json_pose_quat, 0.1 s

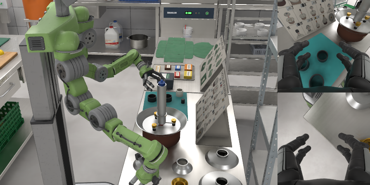R 377 -493 94, -19 28 -94, 82 58 1, 75, tips 18 -45 147, 18 45 147, -18 45 146, -18 -45 147. L 488 305 156, 55 -67 -50, -77 -64 0, 75, tips 19 46 147, 18 -45 147, -18 -45 147, -18 45 147. Base. Camera 365 -1576 1149, 0 87 -48, 100 -2 -3
{"right": {"position": [0.377, -0.493, 0.094], "rotation": [0.151, -0.451, -0.876, -0.083], "gripper": 0.075, "thumb": [0.018, -0.045, 0.147], "index": [0.018, 0.045, 0.147], "middle": [-0.018, 0.045, 0.146], "ring": [-0.018, -0.045, 0.147]}, "left": {"position": [0.488, 0.305, 0.156], "rotation": [0.213, 0.784, -0.367, 0.453], "gripper": 0.075, "thumb": [0.019, 0.046, 0.147], "index": [0.018, -0.045, 0.147], "middle": [-0.018, -0.045, 0.147], "ring": [-0.018, 0.045, 0.147]}, "base": [0.000, 0.000, 0.000]}

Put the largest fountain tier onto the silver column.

{"right": {"position": [0.382, -0.491, 0.094], "rotation": [0.159, -0.428, -0.886, -0.080], "middle": [-0.018, 0.045, 0.147]}, "left": {"index": [0.018, -0.046, 0.147], "ring": [-0.018, 0.046, 0.147]}}
